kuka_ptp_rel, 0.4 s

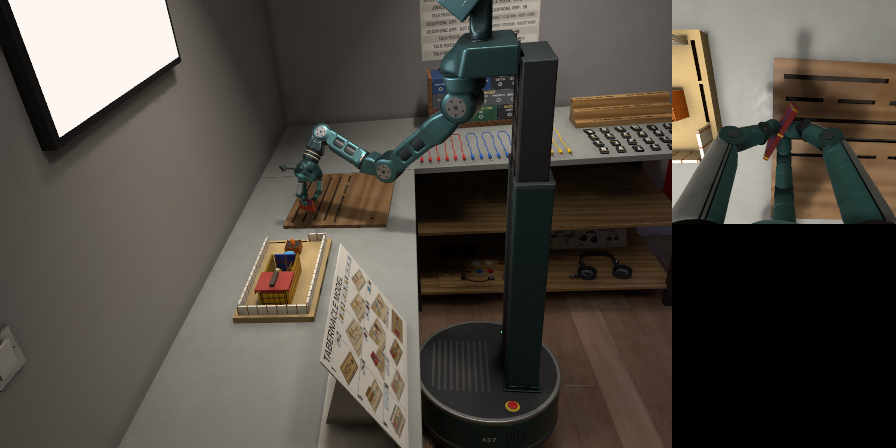R joints 20 41 77 44 -99 108, 621 -108 104, 18 0 -98, -45 -89 -8, 4, tips 0 -14 153, 7 4 151, -7 4 151. Torso joints 635. Base. Camera 107 1624 992, 21 -85 -48, -98 -17 -11

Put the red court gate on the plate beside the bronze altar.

PTP_REL {A1 -8.29, A2 1.21, A3 -7.40, A4 2.78, A5 -2.03, A6 -12.76}
GRIP(0.0)
